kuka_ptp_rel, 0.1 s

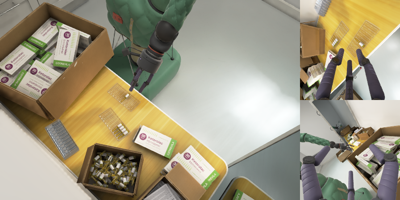R joints 17 3 22 110 71 76 44, 466 -100 317, 24 97 -7, 97 -24 -3, 102. L joints 26 -14 44 112 -25 -6 142, 476 341 88, 63 0 -77, -39 -86 -32, 37. Torso joints 49. Camera 830 632 884, -39 -24 -89, -64 76 8

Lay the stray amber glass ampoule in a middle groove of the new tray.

R: GRIP(102.0)
L: PTP_REL {A1 0.79, A2 2.02, A3 -5.47, A4 3.27, A5 -4.33, A6 -0.17, A7 3.73}
L: GRIP(49.8)
